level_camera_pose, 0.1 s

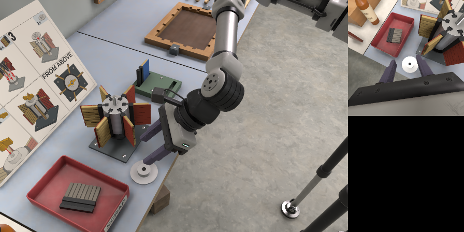R -37 537 380, -65 75 -9, -19 -4 98, 54. Camera 654, 3 74 67, 100 -4 0
R491634345435575491481496598054

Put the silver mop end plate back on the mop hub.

R490647346432573490484499599054
